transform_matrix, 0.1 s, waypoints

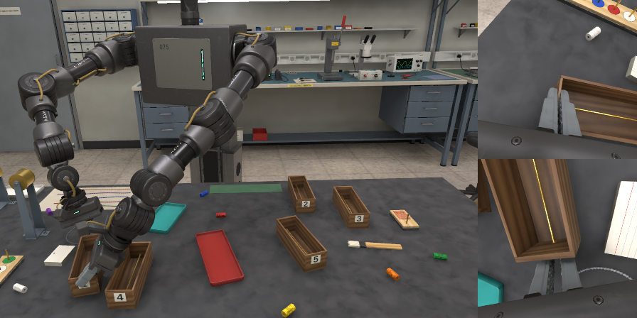R 558 -106 24, -2 30 -95, 52 -81 -27, 11. L 729 4 47, 35 -57 -75, -85 -53 0, 3. Base. Camera 1261 596 635, -87 -31 -37, -33 94 -2
right matrix: 0.857 0.516 -0.024 0.558 0.498 -0.813 0.301 -0.106 0.135 -0.270 -0.953 0.024; gripper: 0.011
left matrix: 0.399 -0.846 0.354 0.729 -0.629 -0.534 -0.565 0.004 0.667 0.003 -0.745 0.047; gripper: 0.003
base: 0.000 0.000 0.000

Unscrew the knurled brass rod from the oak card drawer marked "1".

right matrix: 0.827 0.530 0.189 0.556 0.546 -0.837 -0.042 -0.103 0.135 0.138 -0.981 0.022; gripper: 0.000
left matrix: 0.396 -0.844 0.362 0.729 -0.626 -0.536 -0.566 0.004 0.672 -0.002 -0.740 0.046; gripper: 0.000
